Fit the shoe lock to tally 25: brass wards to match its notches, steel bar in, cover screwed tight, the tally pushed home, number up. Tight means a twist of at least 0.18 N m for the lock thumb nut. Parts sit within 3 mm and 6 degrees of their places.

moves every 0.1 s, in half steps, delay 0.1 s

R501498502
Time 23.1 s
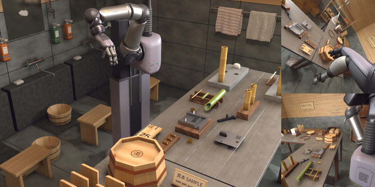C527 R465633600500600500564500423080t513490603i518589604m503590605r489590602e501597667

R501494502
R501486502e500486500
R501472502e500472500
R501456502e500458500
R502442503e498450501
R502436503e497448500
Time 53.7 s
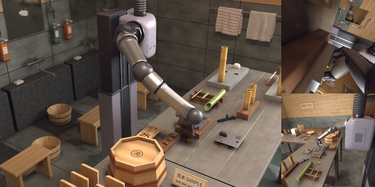C527 R556709603546553571417496556018t514518590i515560592m506537553r492535547e502643587

Ri499500499m500500505r500499505
Rm500500505r500499505
Rt500500501m500500505
hold
hold
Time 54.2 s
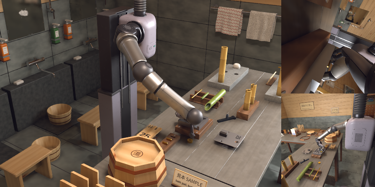C527 R556709603546553571417496556019t514517590i514561591m506537561r492534555e503643587

R500488503i500501500
R500476503496500501500
R500468503480500513500
R501464504459500525500
R502464506435498540500
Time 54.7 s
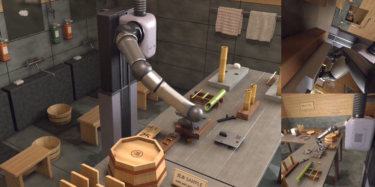C527 R556705603544559568417497556019t514517591i514562591m505537562r492534555e500637585

R503464508416498552500
R504464509407498556500
R503468508407498556500
R502476503424500546500
R501486502443500534500
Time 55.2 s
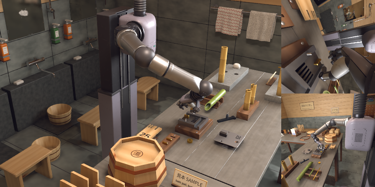C527 R556700603516595525417499556019t514517591i514562591m505537562r492534555e506623585

R498494501467500519500
R498498501484500509500
hold
R500498503
hold
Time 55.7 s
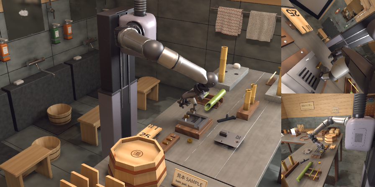C527 R556699602500600500417500556019t514517591i514562591m505537562r492534555e514619588

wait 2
R498512504500502500500
R498524504
R498532504500502500500
R498534504500502500500
R498532504
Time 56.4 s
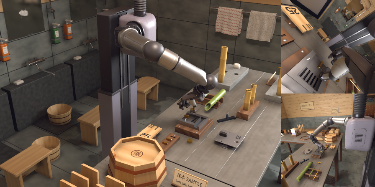C527 R555703602500600500418500557019t514517591i514562591m505537562r492534555e514621589

R500528503
hold
hold
hold
R500500503t500505499i500496500
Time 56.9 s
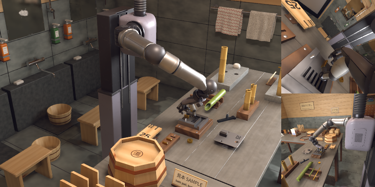C527 R555707603500600500418500557019t514517591i514562591m505537562r492534555e515623589

Rt500511500i501489501
Rt500503499i500498500
Ri500498500
Rt500497499i500498499
Rt500500499i501494498m500500499r500500499
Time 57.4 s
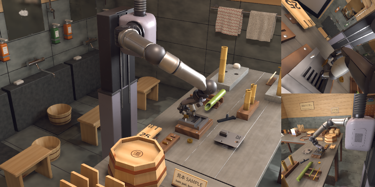C527 R555708603500600500418500557012t514522590i514557592m506537562r492534555e515623589

Rt500503499i501494498m500500497r500500497
Rt501504501i501496501m499500500r500500501
Rt500501500i500499500m500500501r500500501
Rt500503499i500496498m500499500r500501500
Rt501506497i501494496m500500497r500500497
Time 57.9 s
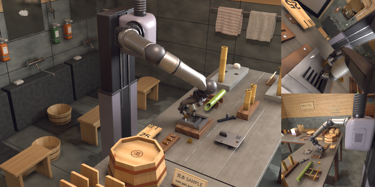C527 R555707603500600500418500557011t514522591i515554592m505537562r492534555e515623589

Ri501494497
Rm500500497r500500498
Rm500500497r500500498
Rt499504498r500500498
hold
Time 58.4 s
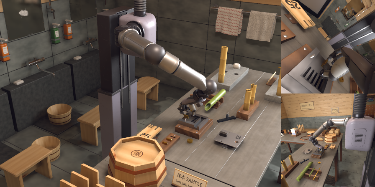C527 R555707603500600500418500557010t515523590i515554592m505537557r492534551e515623589

Rm500500498r500500498
hold
hold
R501488502m500501498r500501498
R502478499
R508472491498500497500
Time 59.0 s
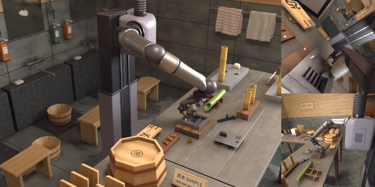C527 R555707602500600500418500557010t514523591i515554592m505537554r492534548e515623589

R517472480495500494500
R528480467491498492500m500500499r500501499
R534490458489498488500
R530504463490498490500
R521512475
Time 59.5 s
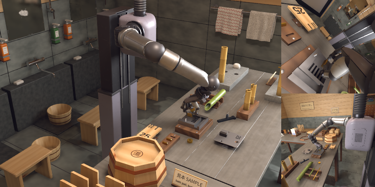C527 R560703596506600495418507557011t514523591i515554592m505538553r492536547e516621589

R510512487496500495500
hold
R501502502
hold
hold
